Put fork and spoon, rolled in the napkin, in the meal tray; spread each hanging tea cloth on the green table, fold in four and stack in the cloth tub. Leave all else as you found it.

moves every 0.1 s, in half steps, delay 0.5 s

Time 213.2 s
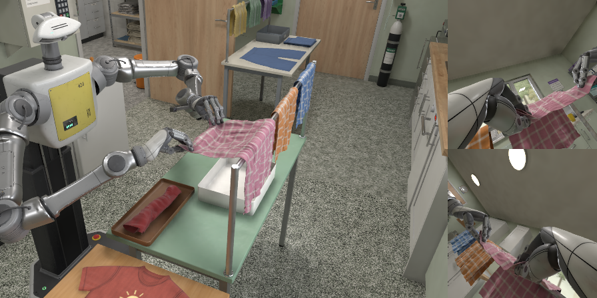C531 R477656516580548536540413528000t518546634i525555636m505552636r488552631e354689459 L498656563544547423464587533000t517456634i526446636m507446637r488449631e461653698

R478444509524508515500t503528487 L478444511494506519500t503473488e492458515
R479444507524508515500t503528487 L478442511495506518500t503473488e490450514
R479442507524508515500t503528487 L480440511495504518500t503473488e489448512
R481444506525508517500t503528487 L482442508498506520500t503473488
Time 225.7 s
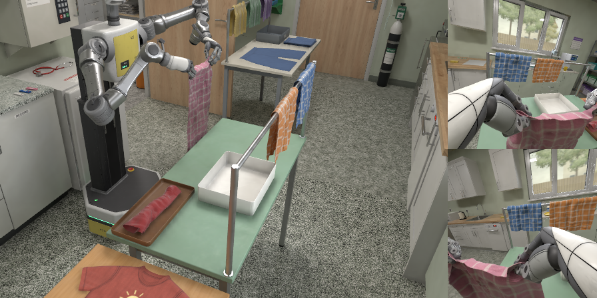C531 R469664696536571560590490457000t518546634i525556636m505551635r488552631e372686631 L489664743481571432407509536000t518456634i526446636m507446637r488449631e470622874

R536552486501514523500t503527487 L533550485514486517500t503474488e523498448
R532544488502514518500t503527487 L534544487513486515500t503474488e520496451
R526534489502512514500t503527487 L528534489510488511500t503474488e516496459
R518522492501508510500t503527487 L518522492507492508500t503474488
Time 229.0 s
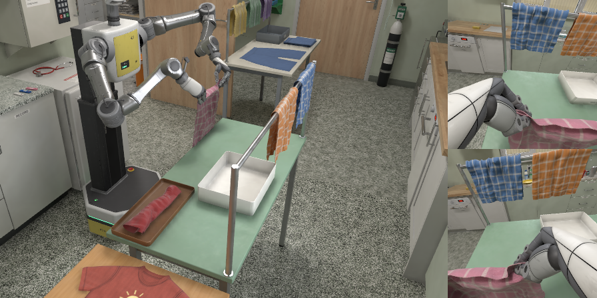C531 R483690690524579557576521439000t518546634i525556636m505550635r488552631e383689637 L503690737475579444403479513000t518455634i526446636m507446637r488449631e480623855

Rt503527487 Lt503474488 B549499498
Rt503527487 Lt503474488 B551499498
Rt503527487 Lt503474488 B552499498
Rt503527487 Lt503474488 B552498499
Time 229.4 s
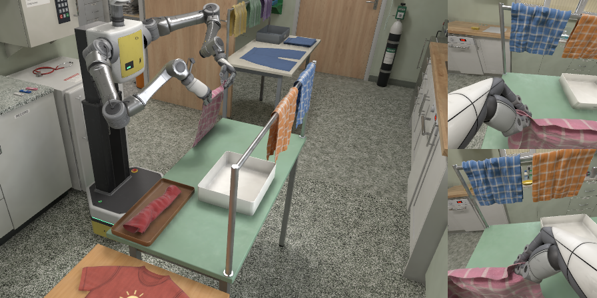C531 R493691685524579557576521438000t518546634i525556636m505550635r488552631e394689633 L514691732475579444403479513000t518455634i526446636m507446637r488449631e491624850

Rt503527487 Lt503474488 B550499499
Rt503527487 Lt503474488 B545499499
Rt503527487 Lt503474488 B538499498
Rt503527487 Lt503474488 B531499499
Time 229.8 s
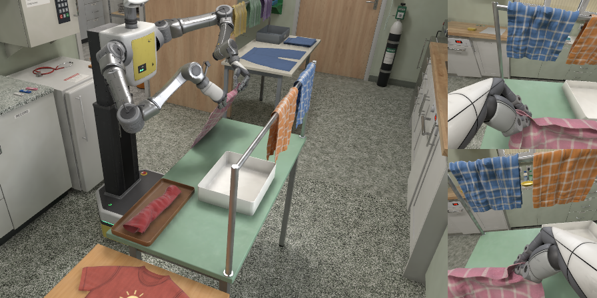C531 R512691676525579557576521438000t518546634i525556636m505550635r488552631e412689624 L532691723475579444403479513000t518455634i526446636m507446637r488449631e510623841

Rt503527487 Lt503474488 B523500499
Rt503527487 Lt503474488 B513500500
Rt503527487 Lt503474488
Rt503527487 Lt503474488
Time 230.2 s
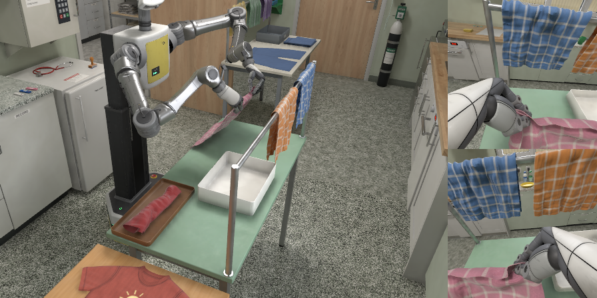C531 R529691668525579556575521438000t518546634i525556636m505550635r488552631e428689616 L550691714475579444403478514000t518455634i526446636m507446637r488449631e528623833

Rt503527487 Lt503474488
Rt503527487 Lt503474488
Rt503527487 L502502499500498500500t503474488
Rt503527487 Lt503474488
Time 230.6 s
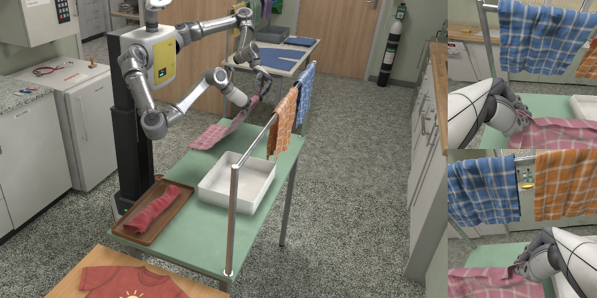C531 R535691665525579556575521438000t518546634i525556636m505550635r488552631e434689613 L556691712474579444403479514000t518455634i526446636m507446637r488449631e534623830

Rt503527487 Lt503474488
Rt503527487 Lt503474488
Rt503527487 Lt503474488
Rt503527487 L498498501t503474488
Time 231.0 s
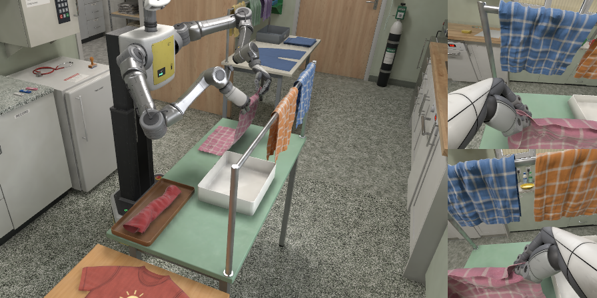C531 R534691665525579556575521438000t518546634i525556636m505550635r488552631e434689614 L555691712475579444403479513000t518455634i526446636m507446637r488449631e534624830

Rt503527487 Lt503474488
Rt503527487 Lt503474488
R500504500t503527487 L498504501t503474488
R503510501500504500500t503527487 L501510502500496500500t503474488
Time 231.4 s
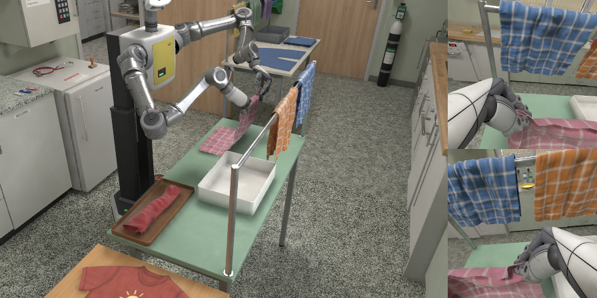C531 R534691665525579556575521438000t518546634i525556636m505550635r488552631e434689613 L555691712475579444403479513000t518455634i526446636m507446637r488449631e534624830

R506524500499506503500t503527487 L506524500502494499500t503474488
R510536499499508503500t503527487 L510536499502492499500t503474488
R516546497499512503500t503527487 L516548497503488501500t503474488
R522554497497514503500t503527487 L520556498504486501500t503474488
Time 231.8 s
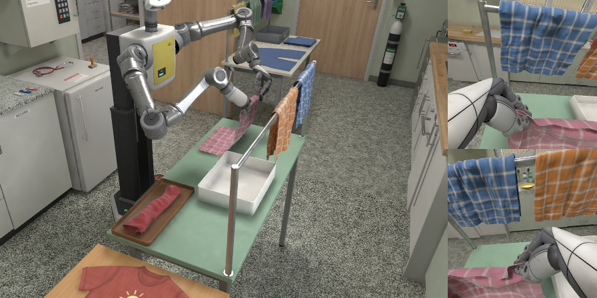C531 R535691665525579556575521438000t518546634i525556636m505550635r488552631e434689614 L555691712475579444403479513000t518455634i526446636m507446637r488449631e534624830

R526560496497516503500t503527487 L524558496504484501500t503474488e513538470
R526562496497516503500t503527487 L525558494504484499500t503474488e513538468
R527558493497516503500t503527487 L529558493504484499500t503474488e512540467
R531556492497516503500t503527487 L530558490504484501500t503474488e512544465
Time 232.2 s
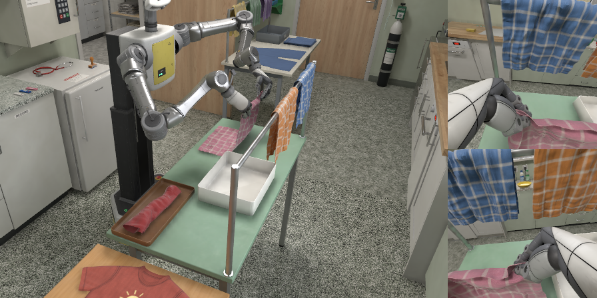C531 R537698665527579555571522433000t518546634i525556636m505549635r488552631e434693616 L558698711478580443403478507000t518455634i526446636m507446637r488449631e536629828

R532556489497516503500t503527487 L533556491504482501500t503474488e510542461
R534554489497516503500t503527487 L532554489504482501500t503474488e510540459
R536552488497516503500t503527487 L534552489504482499500t503474488e509538455
R537552486497518503500t503527487 L536554486504482499500t503474488
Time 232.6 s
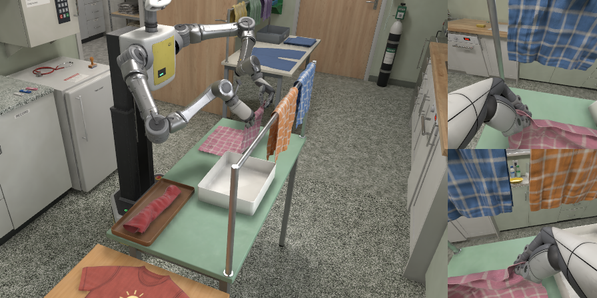C531 R543711663530581550563522426000t518546634i525556636m505549634r488552631e437699621 L564711710484581444403478496000t518455634i526446636m507446637r488449631e538637822

R539548485496518501500t503527487 L537548484504482499500t503473488
R537550486496518501500t503527487 L537550484504482499500t503473488
R539546483498518501500t503527487 L541546484503482497500t503473488
R542544480497520499500t503527487 L543544482501482497500t503473488e499538446
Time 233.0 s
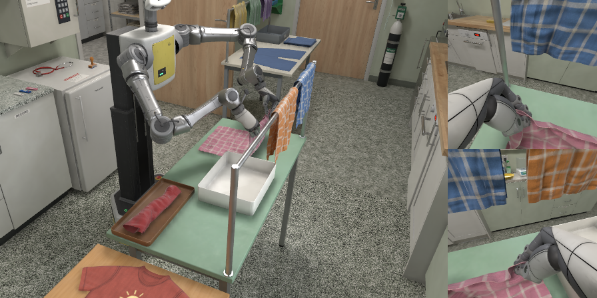C531 R551723661533583545554522419000t518546634i525556636m505549634r488552631e441703627 L571723708490583445404477483000t518456634i526446636m507446637r488449631e540645815

R546542481497520497500t503527487 L544540481501480496500t503473488e497536444
R548538480497520497500t503527487 L546538481501480496500t503474488e494540443
R544534479497518497500t503527487 L544536481501482496500t503474488e490540451
R538528481497516497500t503527487 L541528483499484496500t503474488e492536448
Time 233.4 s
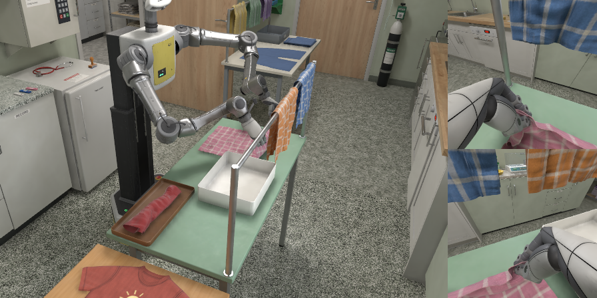C531 R560733657537584539544522413000t518546634i525556636m505549634r488552631e446706633 L580733704497584446407478471000t518456634i526446636m507447637r488449631e540654806

R531520486497512497500t503527487 L532520488499488496500t503473488e493526458
R522512489499510496500t503527487 L523512493499490496500t503473488
R512504492t503527487 L514504498t503473488
Rt503527487 Lt503473488
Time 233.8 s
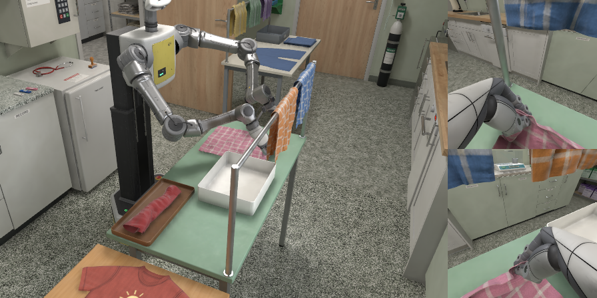C531 R570742653542584533532520407000t518546634i525556636m505549634r488552631e453706641 L590742700505584447411480460000t518456634i526446636m507447637r488449631e539661795

Rt503527487 Lt503473488
Rt503527487 Lt503473488
Rt503527487 L499498503t503473488
R499498498t503527487 L501500502t503473488
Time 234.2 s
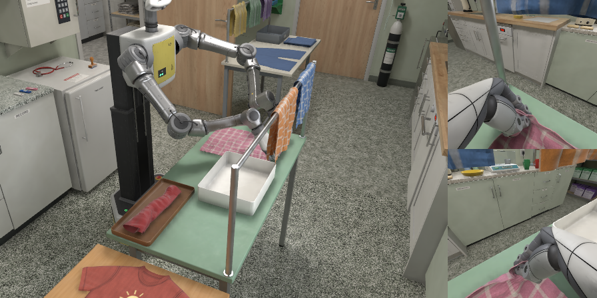C531 R575746651546584529527519405000t518546634i525556636m505549634r488552631e457706645 L595746697511584446413481454000t518456634i526446636m507447637r488449631e538665790

R503500495t503527487 L504500499t503473488
R508502493t503527487 L510502497t503473488
R514506491t503527487 L515504495t503473487
R514506491t503527487 L518506496t503473487
R510504492t503527487 L514504498t503473488
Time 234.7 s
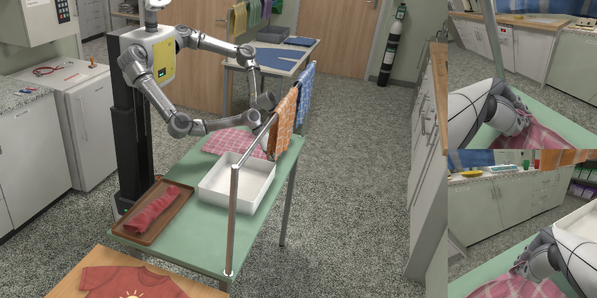C531 R576746651546584529526518405000t518546634i525556636m505549634r488552631e457706645 L596746697511584446413481454000t518455634i526446636m507447637r488449631e538665789

R505500496t503527487 L506500500t503473488
R501498497500502500500t503527487 L501498502t503473488
Rt503527487 L499496503t503473487
Rt503527487 Lt503473487
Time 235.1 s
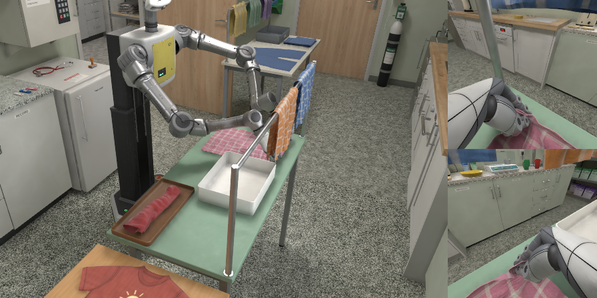C531 R578747650546584529526518405000t518546634i525556636m505549634r488552631e460705647 L598747696511584446413481454000t518455634i526446636m507447637r488449631e537666787

Rt503527487 Lt503473487
Rt502521490i497485494m501500498r500504501 Lt502479491i496512495m499506496r500496501
R497496497t498499498i500504500m501516502r500516502 L501496502t499500498i499493500m500489499r500485502
Rt495475501i500522501m501533502r500526501 Lt496523500i500475501m500472500r500473501
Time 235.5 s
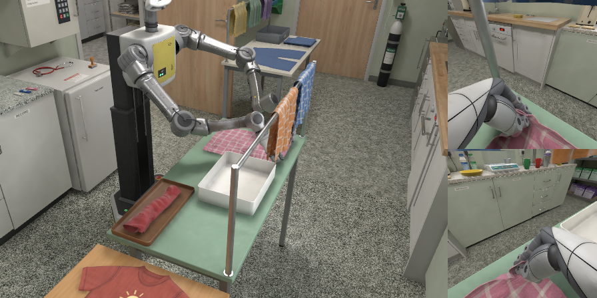C531 R580748649546584529526518405000t518546634i525556636m505549634r488552631e461704647 L600748695511584446413481454000t518455634i526446636m507447637r488449631e537667786

Rt495471501i501529500m500535501r500527500 Lt495530501i499471500m500471501r500473500
R498496501t495470500i499524499m500525499 Lt495530501i499475499m499481499
Rt498485499i499514498m500510499r500510499 Lt498514500i499487499m499489499r500490499
Rt499495499r500506499 Lm500495498r500494499
Rr500505499 Li500499500
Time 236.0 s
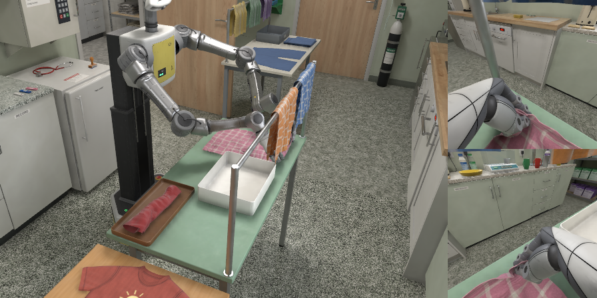C531 R580748649546584529526518405000t518545633i526558637m506557635r488561633e461704647 L600748695511584446413481453000t518455633i526442636m507441636r488440633e537667786

Lt500499500
hold
R498496501 L499496503
R499496498 L501496502
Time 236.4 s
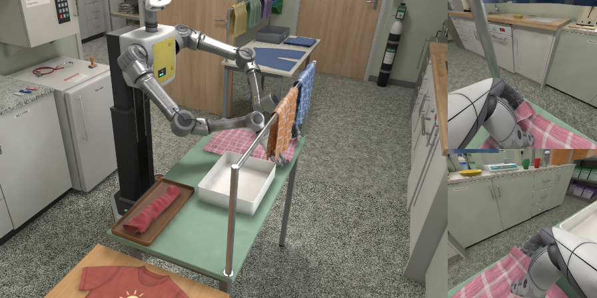C531 R580748648546584529526518405056t513515634i525585635m506587635r488584632e461704647 L600748696511584446413482453055t513486634i525414636m506415636r488416632e537667786

R501494497 L503496501
R501494497 L503496501
R501494496 L503494501
R501496496 L503494501
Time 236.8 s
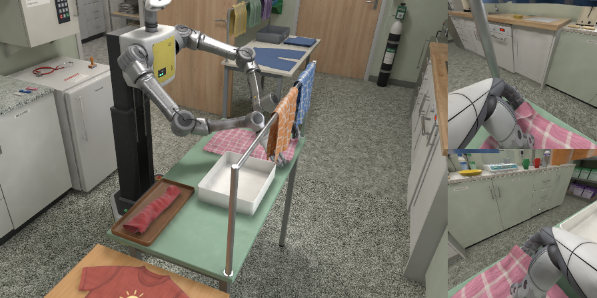C531 R580748648546584529526518405056t513515634i525587635m507587635r488587631e461704647 L600748696511584446413482454055t513485634i525414636m507413635r488413632e537667786

R501494496 L505494503
R501494496 L505494503
R501492496 L503492503
R501494496 L503492503
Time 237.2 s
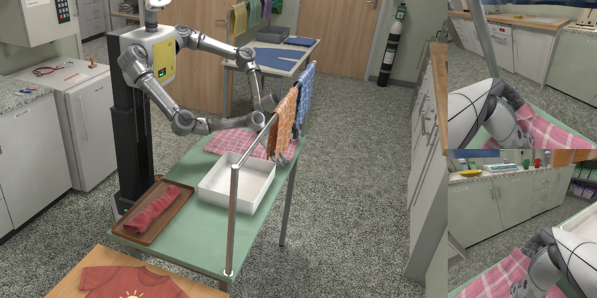C531 R581747648546584529526519405056t513515634i525587635m507587635r488587631e461703647 L601747696511584446413481454055t513485634i525414636m507413635r488413632e537667786

R499494496 L503494503
R499494496 L503494503
R499492496 L501494502
R499492498 L501494504
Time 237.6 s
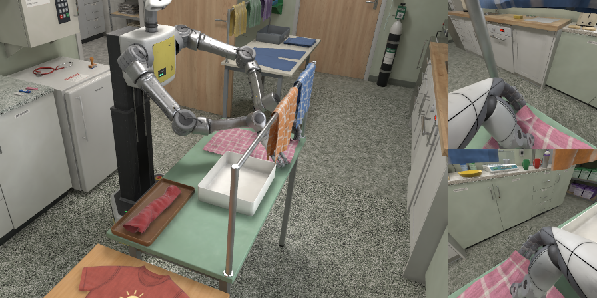C531 R581747646546584529526519405056t513515634i525587635m507587635r488587631e462703647 L602747696511584446413481454055t513485634i525414636m507413635r488413632e537666786

R499494498
Re506490500 L499494503
R497496499
L498496501
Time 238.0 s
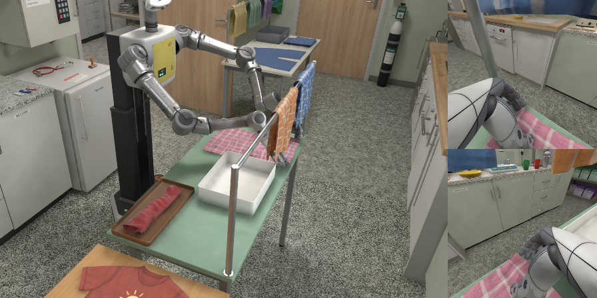C531 R582746646546584529526519405056t513515634i525587635m507587635r488587631e462702647 L603746696511584446413482454055t513485634i525414636m507413635r488413632e537666786

hold
hold
R496490501496498499500 L496490501503502497500
R495480504493494498500 L494480502504504492500
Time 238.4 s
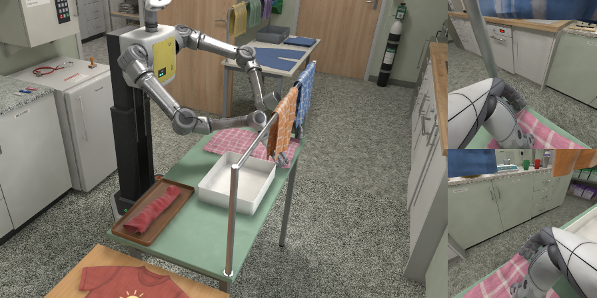C531 R582745645546584529526519405056t513515634i525587635m507587635r488588631e462701646 L604745697511584446413482454055t513485634i525414636m507413635r488413632e538665786

R493470504488492495500 L492470502506506487500e504482499
R491468505484490495500 L489468504508510485500
R485470507481484500500 L485468505513516487500
R480476509480478504500 L480476509516522491500
R471478509482476508500 L474480511518524492500
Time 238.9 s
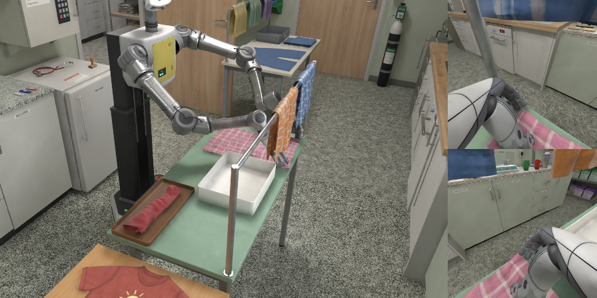C531 R582744645546584528527517405056t513515634i525587635m507587635r488588631e462701645 L604744696512584447413483454055t513485634i525414636m507413635r488413632e538665786

R463482510484476507500 L466482513518526492500
R457484510484474507500e477488463 L459484517519526494500e505470515
R453488511482474508500 L454486519519526494500e505470515
R449490512482476510500 L452488520518524492500e503470516
